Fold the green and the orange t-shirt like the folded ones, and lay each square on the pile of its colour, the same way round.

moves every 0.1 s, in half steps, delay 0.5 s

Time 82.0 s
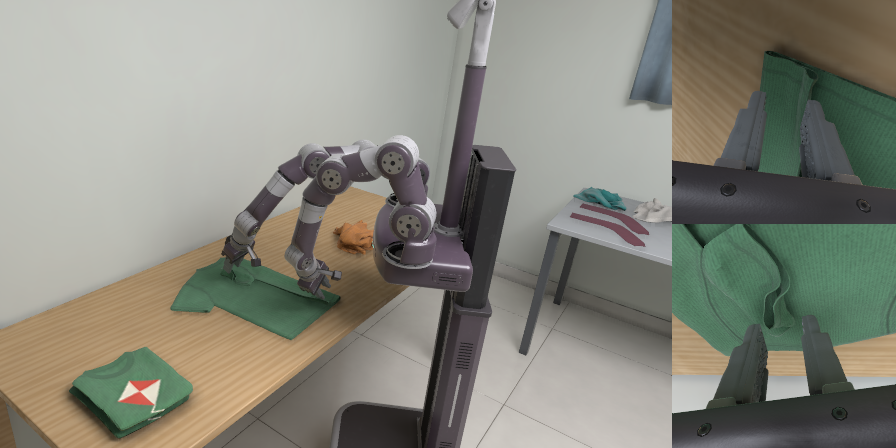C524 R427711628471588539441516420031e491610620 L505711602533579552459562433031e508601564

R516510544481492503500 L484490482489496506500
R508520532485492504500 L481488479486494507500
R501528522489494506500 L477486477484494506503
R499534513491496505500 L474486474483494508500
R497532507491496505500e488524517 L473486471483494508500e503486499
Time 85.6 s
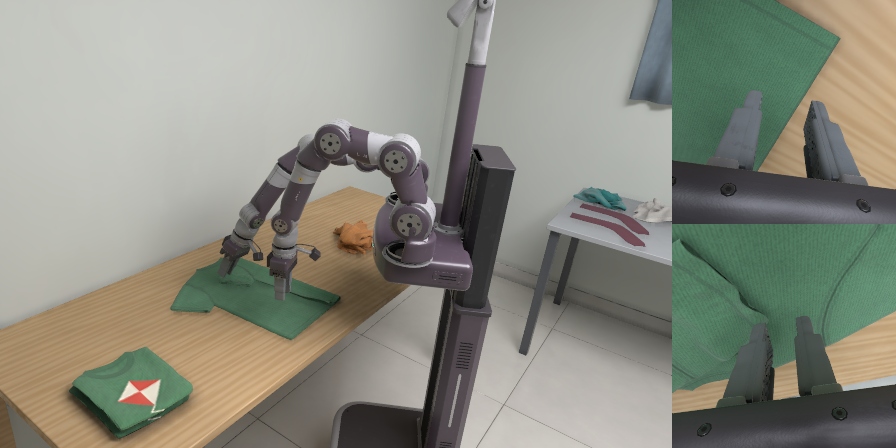C524 R425711618461592504458486410022e490604625 L475698570500600500475500403037e505578562

R583496455503478488503 L457516429499474502500
R585498454503478488500 L457516429499474502500
R587500455503478488500 L458516427499472502500
R590502454503476488500 L459516430499474502500
R590502454503476488500 L460516432497474501500
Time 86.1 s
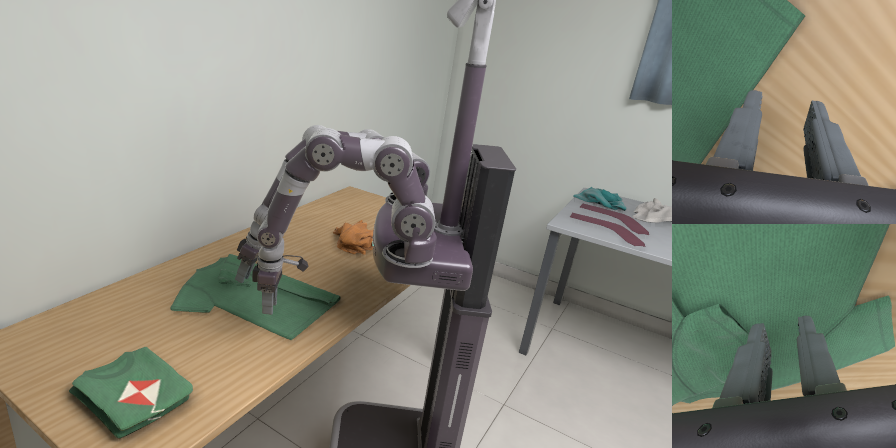C524 R441710609468595500472491404025e495596619 L466702556500600500492500400037e499583553

R590502454503478488500 L461514439497476501500
R589504456503478488503 L465514445499480502500
R586506457503476488500 L472510453499484502500
R584506458503478488500 L477508462497486501500
R583508460503480488500 L483504473497488501500
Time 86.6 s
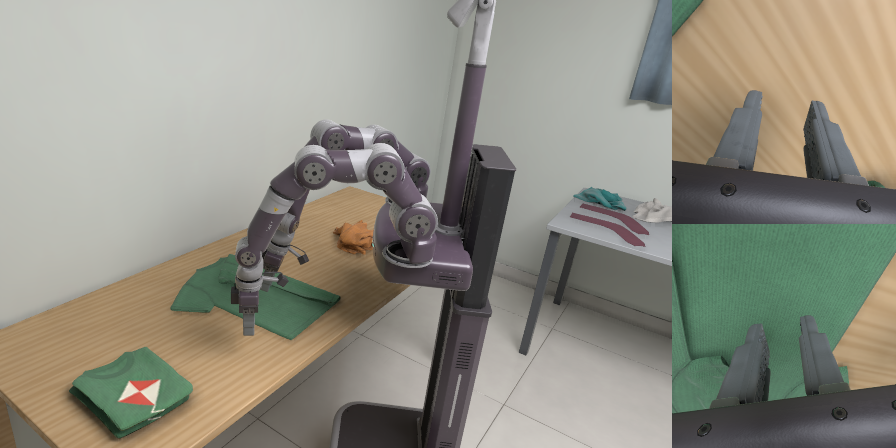C524 R462709597477597498491496401028e502590611 L455707538500600501516501401037e493591541

R581508464503480488500 L491502485
R577508464502480490500 L496498494
R572510466502480490503 L501498498500500500500
R566510468502482490500
R560510472501484492500
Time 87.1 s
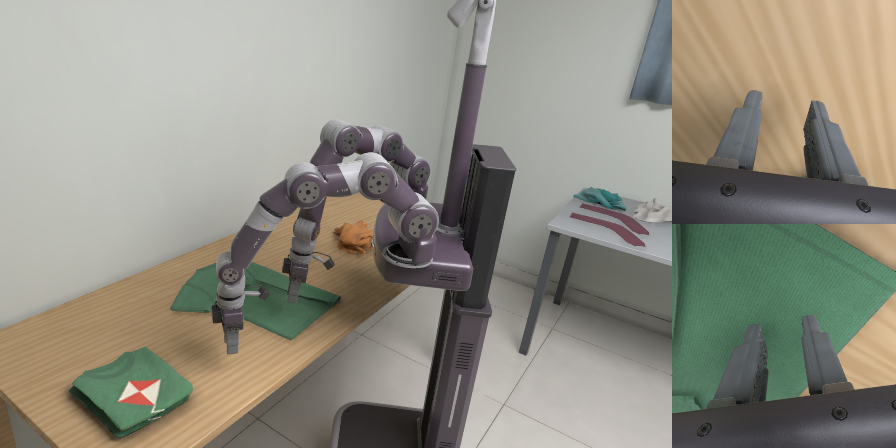C524 R483710585487599498511499401031e510587600 L446711524500600500532500405037e489599533

R554508476501486494500
R546506479501488494500
R527502488
R511500496
hold
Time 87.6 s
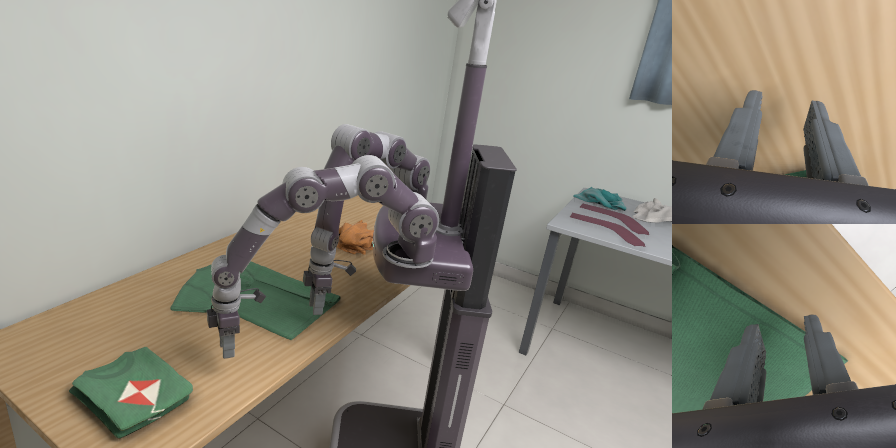C524 R500712576495600499526500404034e517587590 L445711521500600500535500406037e489601532

hold
hold
hold
L503496503
hold
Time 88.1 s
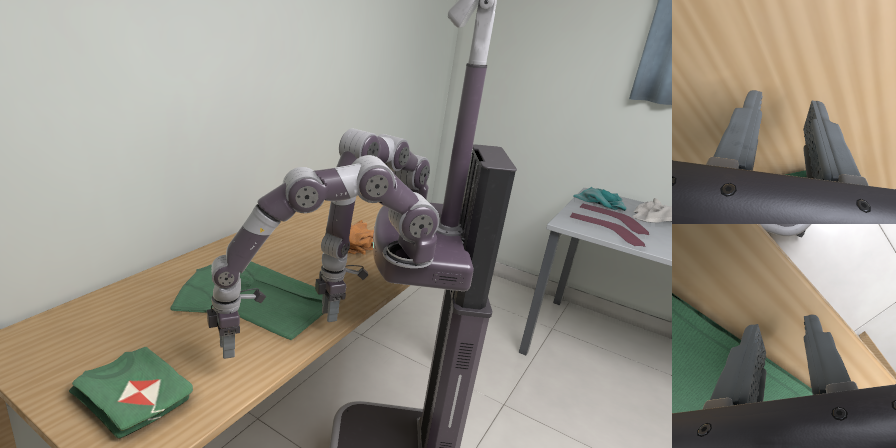C524 R510713571500600500535500406034e522588585 L445711521500600500535500406037e489601532

hold
hold
B500501498
B500505491
R502498501 B500512480
B500518469
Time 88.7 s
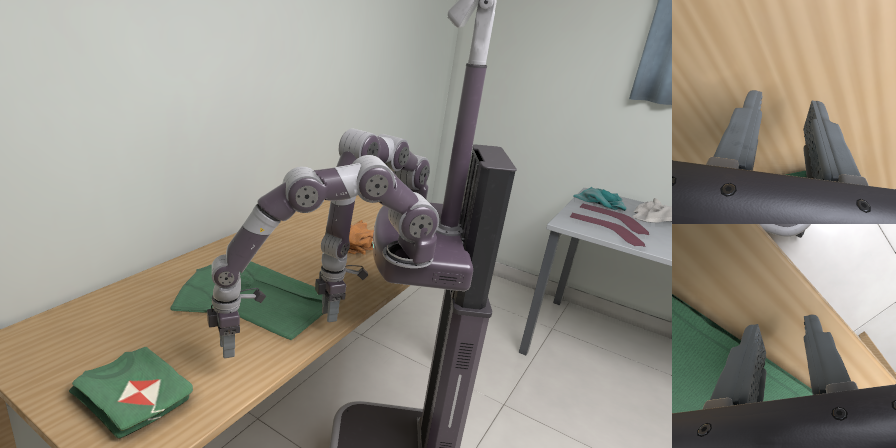C524 R510713571500600500535500406034e522588585 L445711522500600500535500406037e489600532

B501524460
B502530451
B502535442
B502538434
B503542428
B503545423
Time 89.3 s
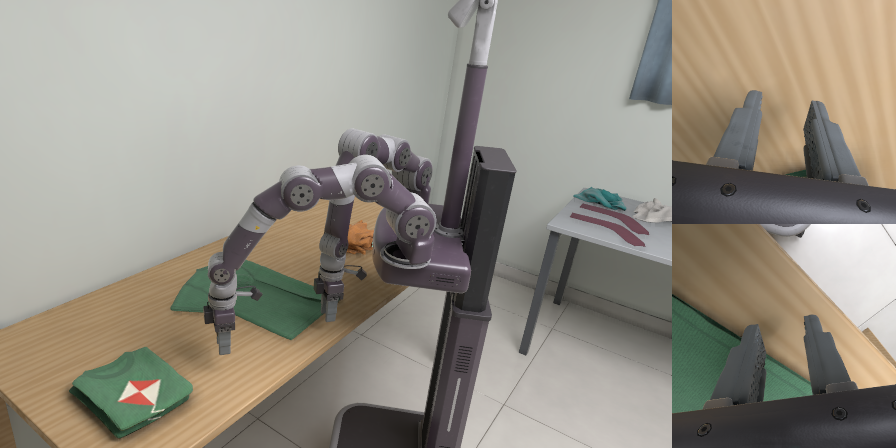C524 R508713570500600500530500405034e521588584 L441711525500600500530500405037e485600533

B503547420
B504548418
B504549417
B504548418
B503547420
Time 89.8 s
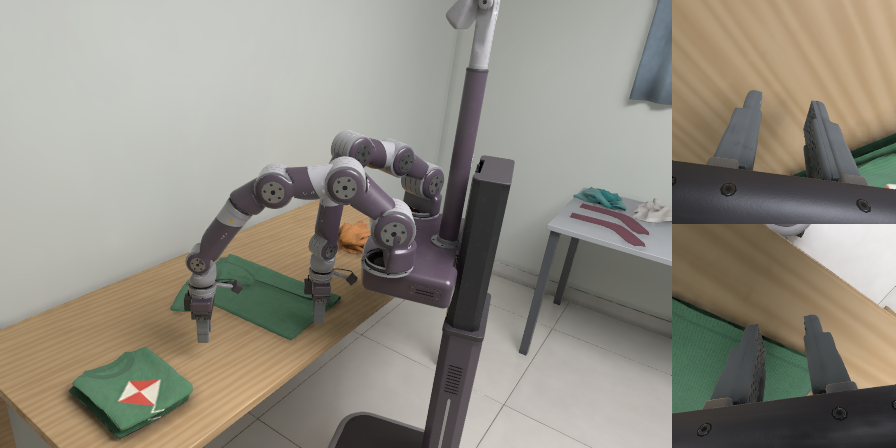C524 R501713567500600500509500400034e516588578 L425711537500600500509500400037e470601536

B503545423
B503542428
B503539434
B502535441
B501530449
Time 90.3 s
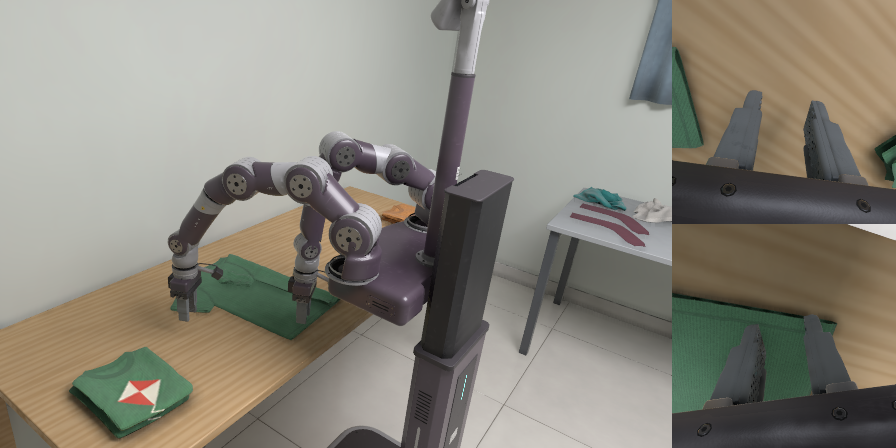C524 R490713566500600500479500402034e508588572 L409711560500600500479500402037e451601545

B501524458
B501518468
B500512479
B500506490
hold
